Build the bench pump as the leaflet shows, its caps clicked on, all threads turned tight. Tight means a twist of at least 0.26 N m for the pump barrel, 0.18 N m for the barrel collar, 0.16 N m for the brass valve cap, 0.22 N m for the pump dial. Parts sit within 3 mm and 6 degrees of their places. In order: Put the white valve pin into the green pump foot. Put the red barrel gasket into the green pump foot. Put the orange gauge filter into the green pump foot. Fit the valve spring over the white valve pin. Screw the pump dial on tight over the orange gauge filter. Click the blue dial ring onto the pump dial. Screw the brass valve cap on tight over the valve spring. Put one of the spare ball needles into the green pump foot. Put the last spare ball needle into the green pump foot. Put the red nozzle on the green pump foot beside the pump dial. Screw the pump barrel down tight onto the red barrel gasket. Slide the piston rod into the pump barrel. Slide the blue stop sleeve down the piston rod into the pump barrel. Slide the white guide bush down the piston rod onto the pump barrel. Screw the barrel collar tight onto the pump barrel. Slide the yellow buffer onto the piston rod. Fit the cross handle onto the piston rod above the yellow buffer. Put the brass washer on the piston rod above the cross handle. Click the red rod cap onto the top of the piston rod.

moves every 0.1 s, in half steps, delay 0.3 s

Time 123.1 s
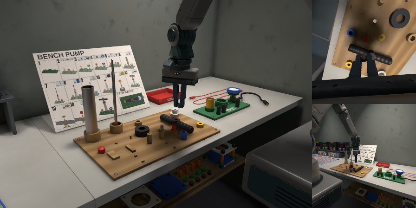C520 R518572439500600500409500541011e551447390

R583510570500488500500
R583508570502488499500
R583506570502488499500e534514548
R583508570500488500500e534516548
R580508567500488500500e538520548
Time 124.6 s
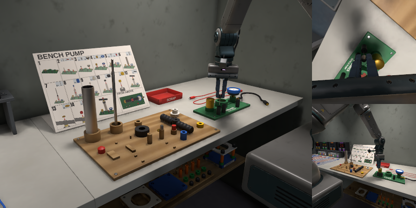C520 R563577478500600501402499518011e572454417

hold
hold
R502500499
hold
hold
hold
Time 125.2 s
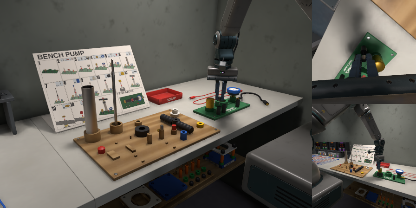C520 R563579478500600501402499519011e571455419

R500518500
R500534500
R500536500
R500524500
R500512500
hold
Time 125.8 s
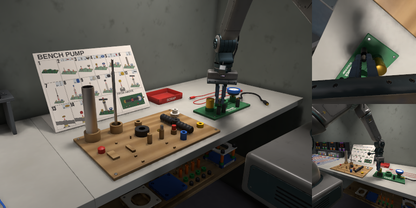C520 R563584478500600501402500519011e571457420

hold
hold
R500500500500500500512
hold
hold
hold
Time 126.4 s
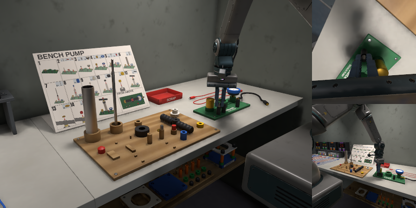C520 R563586478500600501402499519011e570459422

R496486497
R495460494500498500500
R475452477498488501500
R446468452498476501500
R418490432500466500503
R409498423500462500500
